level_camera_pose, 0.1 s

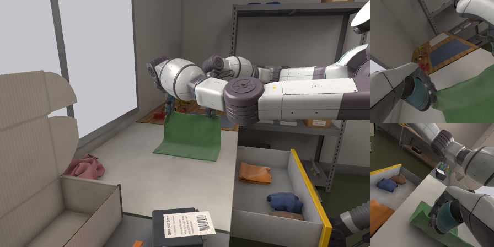R 133 308 1080, -1 100 0, -23 0 -97, 0, tips 22 51 152, 29 68 154, 6 65 153. L -76 308 1132, 0 100 0, -12 0 -99, 0, tips 23 -52 151, 31 -70 154, 6 -65 152. Base. Camera 1273, 0 31 95, 100 -1 0
R533577520499600500477500403000t500500500i500500500m500500500 L481577533500600500488500401000t500500500i500500500m500500500 B500500500

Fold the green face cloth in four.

R533578519499600500477500403000t503522491i500484494m500495498 L481578533500600500488500401000t501482492i499516494m500503499
